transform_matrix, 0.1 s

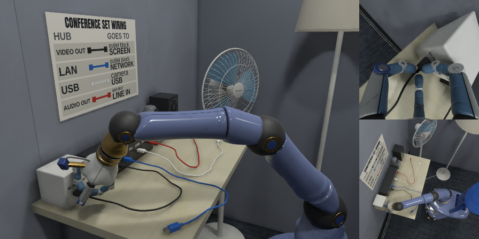R 645 330 42, 58 1 -82, 33 -92 22, 15, tips 0 -15 133, 13 7 133, -14 8 132. Base. Camera 156 792 441, 40 -87 -30, -91 -42 0
matrix: 0.747 0.332 0.576 0.645 0.398 -0.917 0.012 0.330 0.532 0.220 -0.818 0.042; gripper: 0.015; thumb: 0.000 -0.015 0.133; index: 0.013 0.007 0.133; middle: -0.014 0.008 0.132
base: 0.000 0.000 0.000

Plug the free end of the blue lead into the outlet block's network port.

matrix: 0.747 0.332 0.576 0.641 0.398 -0.917 0.012 0.330 0.532 0.220 -0.818 0.043; index: 0.014 0.007 0.133
